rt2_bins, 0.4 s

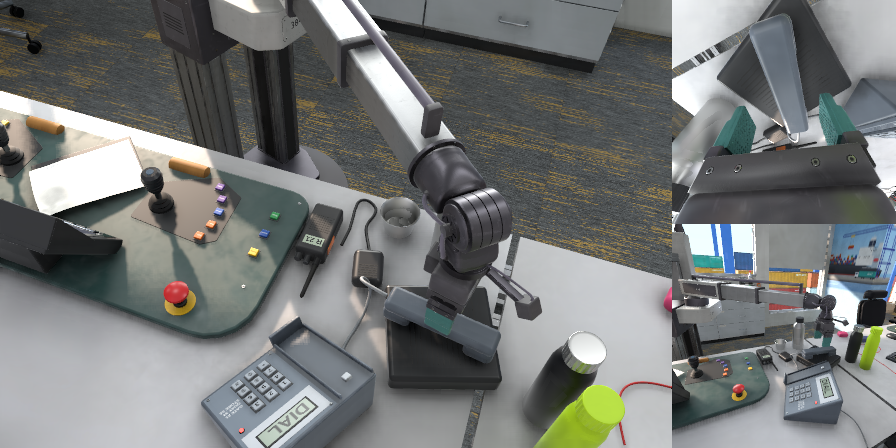R 778 -417 128, -1 0 -100, 10 -99 0, 80. Base. Camera 920 -864 843, -39 49 -78, 78 62 0

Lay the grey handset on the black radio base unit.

0 128 128 160 128 128 128 39 128 128 128
